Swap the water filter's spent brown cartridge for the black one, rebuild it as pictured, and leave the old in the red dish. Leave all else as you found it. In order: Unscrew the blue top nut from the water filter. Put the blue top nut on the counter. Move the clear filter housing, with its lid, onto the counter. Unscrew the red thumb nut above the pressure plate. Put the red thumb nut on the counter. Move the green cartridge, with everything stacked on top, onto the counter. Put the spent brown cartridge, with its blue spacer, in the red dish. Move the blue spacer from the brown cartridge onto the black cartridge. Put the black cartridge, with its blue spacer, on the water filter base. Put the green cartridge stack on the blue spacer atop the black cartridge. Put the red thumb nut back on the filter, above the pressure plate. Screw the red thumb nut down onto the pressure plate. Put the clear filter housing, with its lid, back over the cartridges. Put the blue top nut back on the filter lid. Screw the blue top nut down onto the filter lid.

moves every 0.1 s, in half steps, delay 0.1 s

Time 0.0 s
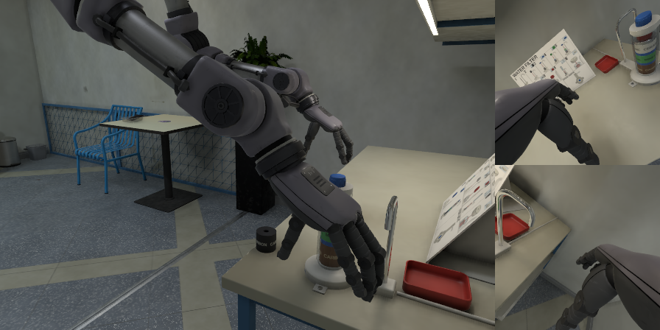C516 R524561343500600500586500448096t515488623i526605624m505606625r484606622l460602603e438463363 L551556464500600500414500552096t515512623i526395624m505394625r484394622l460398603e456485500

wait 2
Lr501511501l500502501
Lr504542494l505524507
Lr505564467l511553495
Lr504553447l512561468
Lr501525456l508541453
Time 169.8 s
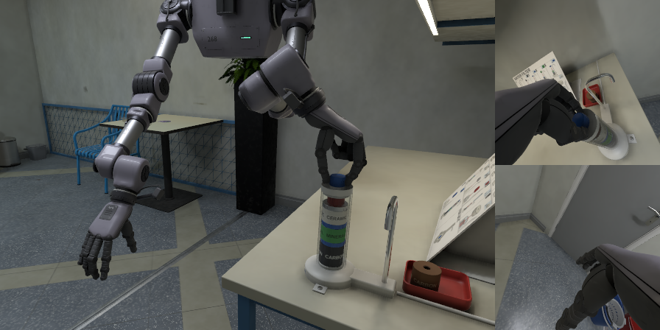C516 R420611422500600500467500406096t515488623i526605624m505606625r484606622l460602603e423513510 L542548397500600500401500513023t515473625i522435626m505436626r489460566l473463559e527517479

L500500500500506500500r500500497
L500500500500542500500t501488497i499507499m500506498r500500497l500500498
L502500499500582500500l500500498
L502500499498598501500t501490498r500500497l500500498
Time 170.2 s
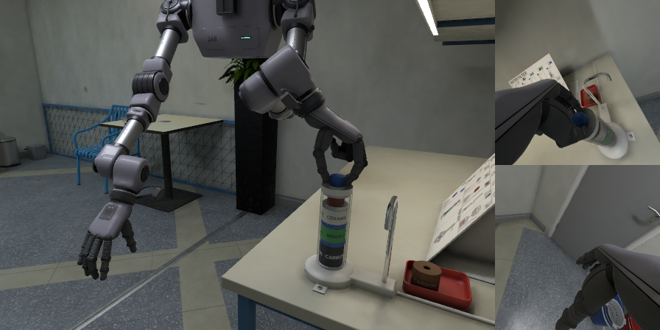C516 R419611422500600500467500406096t515488623i526605624m505606625r484606622l460602603e423513510 L541549397500600500403500526022t515472624i522434625m505435625r489460562l473463556e528520482

L502500499498600501500t501489497r500500497l500500498
L500500500500602500500t501488497l500499498
L500500500500604500500r500499497l500499498
L499500498499602502500l500499498
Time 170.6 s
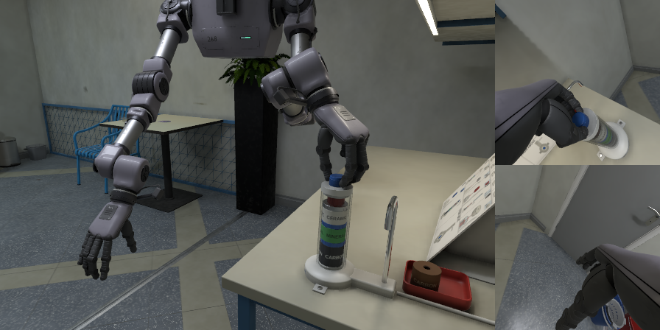C516 R420611422500600500467500406096t515488623i526605624m505606625r484606622l460602603e423512510 L541549397501600501456500590022t515472624i522434625m505436625r489460559l473462553e545529495

L499500498499602502500
L499498498501602502500r500499499l500499499
L499498498501602504500
L499500498501602504500
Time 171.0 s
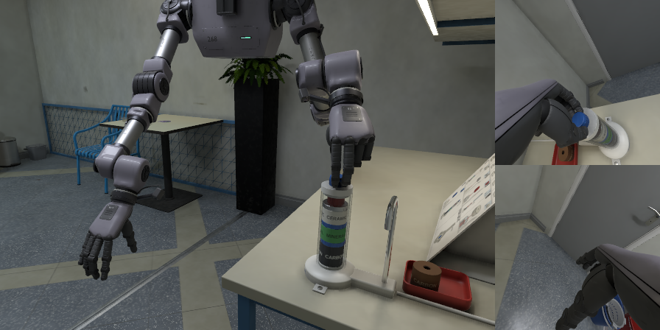C516 R420611422500600500467500406096t515488623i526605624m505606625r484606622l460602603e423513510 L542549397501600500521499598022t515472624i522434625m505436625r488459557l473461552e561526496

L499498498499596504500m500504499r500499499l500499499
L498498499499558504500
L498498499501520502500
L498498501501504502500t499489497m500502499
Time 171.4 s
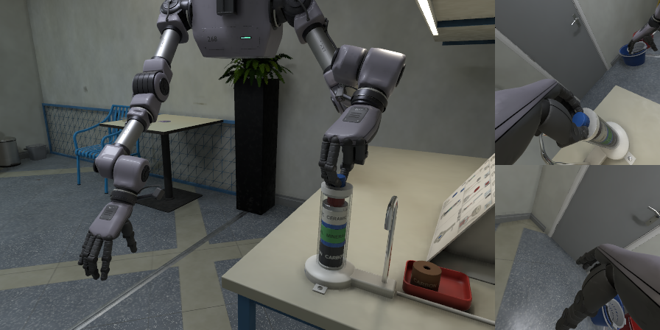C516 R420611422500600500467500406096t515488623i526605624m505606625r484606622l460602603e423513510 L542549397500600499575500566022t516472624i522434625m505437625r488457556l472460551e573518489

Lt499488497m500503499
hold
Lt499485496i499508498m500505498
Lt500476492i499512496m500509496r500500501l500500501
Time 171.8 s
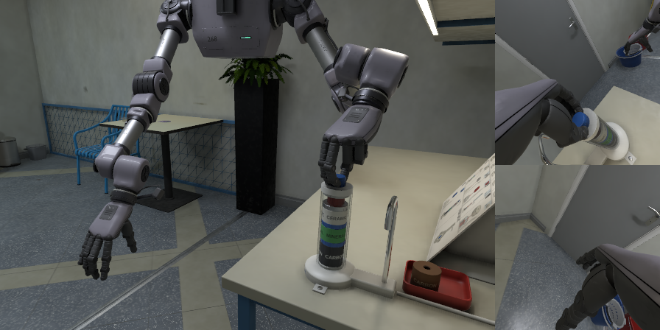C516 R420611422500600500467500406096t515488623i526605624m505606625r484606622l460602603e423513510 L542549397500600499576501565022t516472624i522434626m505436625r488457556l472460551e573517489

L498498499500508500500t500473490i499514495m500510495
L498500499502546499500t501472490i499515495m500512495
L498500499502588499500l500500499
L499498498500606500500t502475491i499513496m500510496r500500499
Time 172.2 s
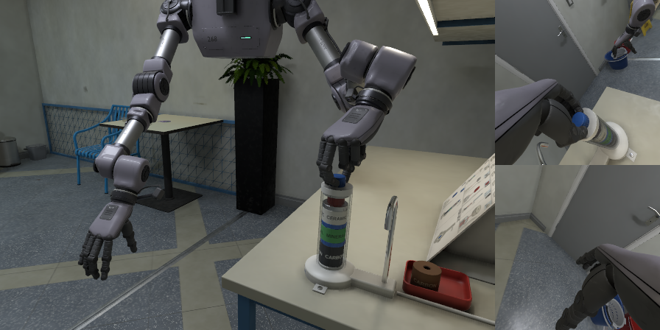C516 R420611422500600500467500406096t515488623i526605624m505606625r484606622l460602603e423513510 L542549397500600500593500536020t515471624i522435625m505437624r488457556l472460552e571513482

L498498501500604500500t501473490i499514496m500510496
L498498501501566502500t500472489i499515495m500510496
L496498501502526501500i499516495
L499498502t497472489
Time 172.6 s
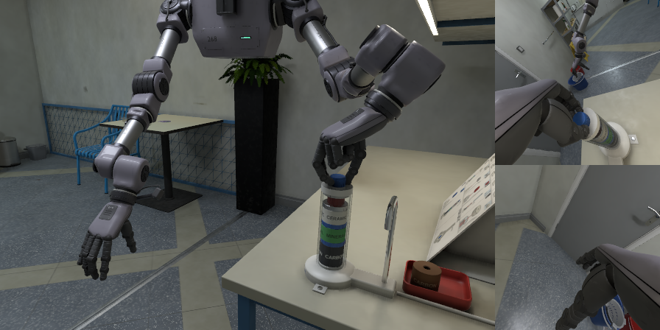C516 R420611422500600500467500406096t515488623i526605624m505606625r484606622l460602603e423513510 L542549396499600499599501488020t518471624i522435625m505438625r488457555l472460550e562506470

hold
Lt497479493i499512496m500507497
Lt499493498i500504499m500503499
Lt500501500i500499500m500499500
hold
Li500499500m500499500
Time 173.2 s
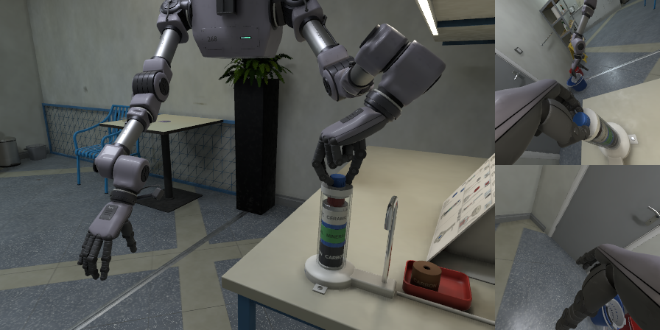C516 R420611422500600500467500406096t515488623i526605624m505606625r484606622l460602603e423513510 L541549396499600500599501488024t519474625i522433626m505437625r488457555l472460550e562505470

Lt500500499i500499500m500499500
Lt500502500i500497500m500497500
Lt499505500i501494500m500491500r500501503l500501503
Lt497509500i501491500m500486500r500501505l500501504
Lt497511500i501490500m500487500r500501506l500501504
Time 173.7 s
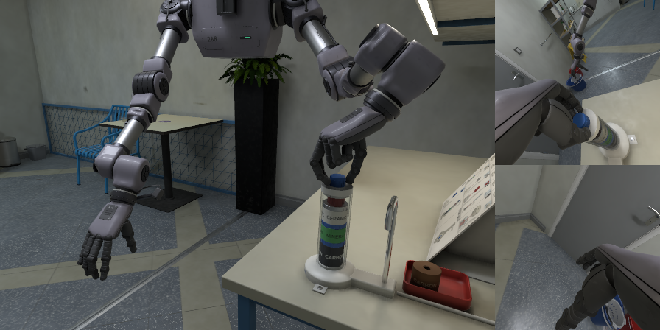C516 R420611422500600500467500406096t515488623i526605624m505606625r484606622l460602603e423513510 L541549397499600500599501488032t518477624i523429626m505431625r488458557l472461552e562505470

Lt498511500i501489500m500489500r500501506l500501505
Lt499510500i501490500m500491500r500501505l500501504
Li501494500r500501504l500501504
Lt500503500
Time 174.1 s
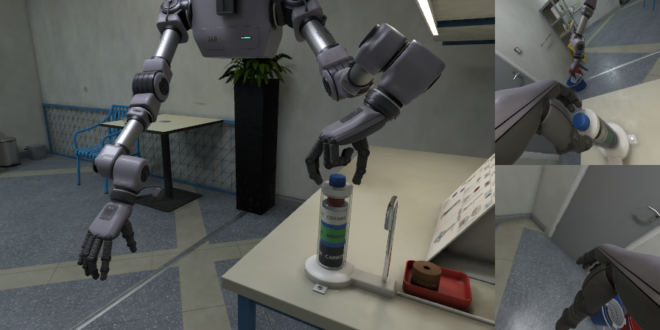C516 R420611422500600500467500406096t515488623i526605624m505606625r484606622l460602603e423513510 L541549397499600500599501488060t515491624i524415626m505416625r489460565l473462558e562505470

Lt500501500
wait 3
L498498501
L495486504500494500500
L490474507500486500500
L484470511500472500500
